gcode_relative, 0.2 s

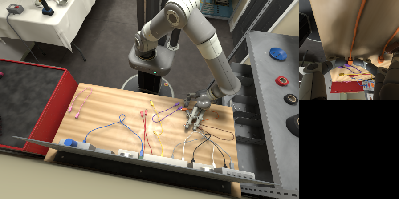R 345 344 857, 22 -47 -86, 95 32 7, 19, tips 0 -22 158, 30 124 157, 0 21 160, -30 125 157. Base. Camera 760 216 1666, -45 -11 -89, -30 95 3

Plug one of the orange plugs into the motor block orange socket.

G91 G1 X-0.2 Y-0.1 Z1.2 A0.3 B0.1 C0.4 S29.0
M100 (index) 0.0 1.2 -0.1
